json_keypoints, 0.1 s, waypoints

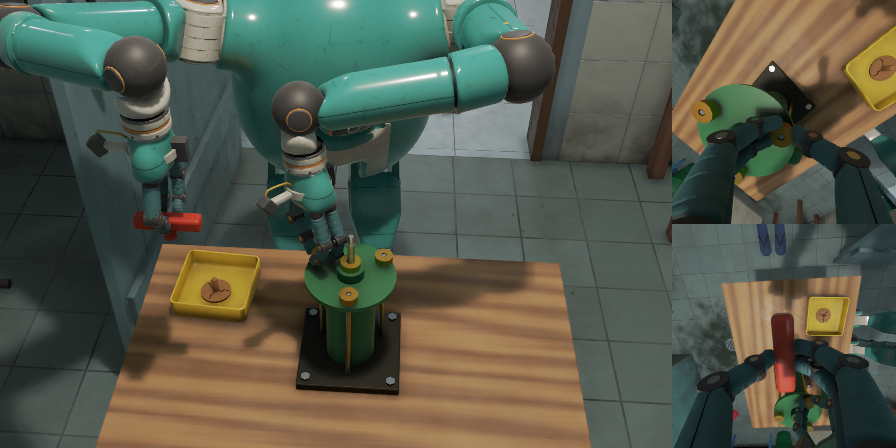R 505 -239 302, 0 1 -100, -99 10 0, 15, tips 0 -16 144, 12 16 145, -12 16 145. L 471 -37 198, 13 8 -99, -80 -58 -15, 12, tips 0 15 143, 12 -10 144, -12 -18 146. Base. Camera 1347 -26 1049, -74 1 -67, 3 100 -1
{"right": {"points": [505.0, -240.0, 421.7, 522.4, -240.7, 301.7, 487.3, -237.2, 301.7], "thumb": [0.0, -16.1, 143.6], "index": [11.5, 16.4, 145.0], "middle": [-11.5, 16.3, 145.1]}, "left": {"points": [455.4, -46.7, 316.7, 458.0, -46.4, 195.7, 483.6, -28.1, 200.5], "thumb": [0.0, 15.1, 143.2], "index": [11.5, -9.6, 144.2], "middle": [-11.5, -18.0, 145.8]}, "base": [0.0, 0.0, 0.000]}

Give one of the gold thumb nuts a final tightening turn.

{"right": {"points": [504.8, -238.8, 422.2, 514.8, -239.2, 302.2, 494.2, -237.0, 302.3], "thumb": [0.0, 18.8, 123.0], "index": [11.5, -15.9, 126.5], "middle": [-11.5, -17.4, 125.4]}, "left": {"points": [452.3, -31.9, 317.8, 460.2, -32.5, 197.7, 480.0, -32.3, 200.6], "thumb": [0.0, -17.9, 123.3], "index": [11.5, 9.4, 134.2], "middle": [-11.5, 13.0, 130.8]}, "base": [0.1, -0.1, 0.000]}
